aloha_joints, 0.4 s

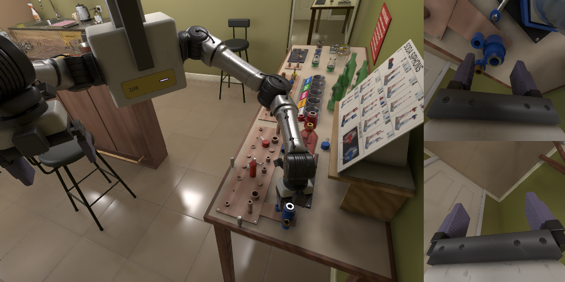R joints 120 39 -105 84 -67 97 -138, 567 -253 485, 0 0 -100, 0 100 0, 94. L joints 65 30 -75 61 70 -81 10, 642 260 84, 0 0 -100, 34 94 0, 61. Torso joints 455. Base. Camera 957 -108 751, -71 27 -65, 43 89 -10
[1.129, 0.519, -1.310, 1.063, 1.223, -1.417, 0.169, 0.65, 2.103, 0.688, -1.840, 1.458, -1.177, 1.695, -2.401, 1.00, 0.455, 0.000, 0.000, 0.000]

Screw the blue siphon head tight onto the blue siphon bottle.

[1.100, 0.500, -1.312, 1.023, 1.204, -1.372, 0.153, 0.65, 2.103, 0.687, -1.840, 1.458, -1.177, 1.695, -2.401, 1.00, 0.455, 0.000, 0.000, 0.000]
